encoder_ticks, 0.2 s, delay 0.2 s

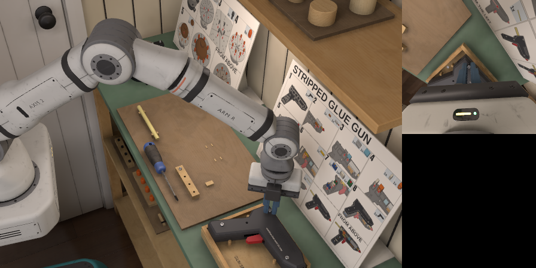R joints 23 47 78 0 56 94, 649 -256 75, -1 0 -100, 89 -46 -1, 8. Torso joints 520. Base. Camera 290 -936 1035, 20 69 -69, 96 -27 0
2315,2580,2933,2048,2683,3115,8,520,0,0,2048

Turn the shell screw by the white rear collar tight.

2315,2578,2936,2048,2681,3726,0,520,0,0,2048
